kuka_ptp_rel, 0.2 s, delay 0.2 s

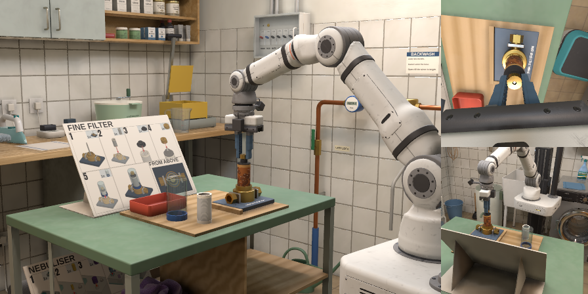R joints 0 39 72 0 70 71, 700 0 168, 0 -1 -100, -94 -33 0, 23. Torso joints 445. Camera -574 1091 441, 78 -61 -15, -62 -79 0

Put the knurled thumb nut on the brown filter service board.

PTP_REL {A1 0.08, A2 -0.06, A3 0.08, A4 0.21, A5 -0.09, A6 -25.52}
GRIP(0.0)
